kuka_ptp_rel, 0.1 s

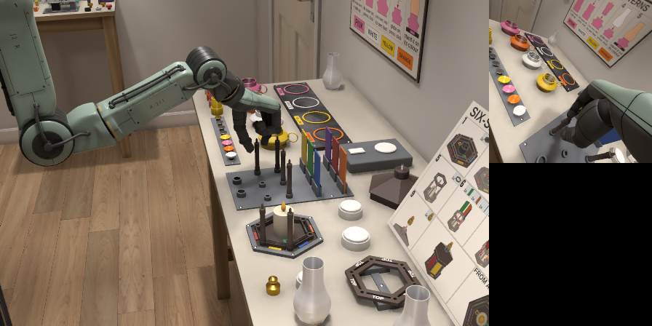R joints 5 -3 114 11 -72 -16, 561 12 942, 7 1 -100, 98 19 7, 11, tips 19 34 148, 21 77 150, 8 52 89, -13 49 79. Torso joints 767. Base. Camera 20 -1108 1556, 36 80 -47, 90 -43 -3

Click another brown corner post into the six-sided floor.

GRIP(9.9)
SET_thumb({thumb_x 0.2, thumb_y 1.5, thumb_z 0.0})
SET_index({index_x 0.1, index_y -2.3, index_z 0.0})
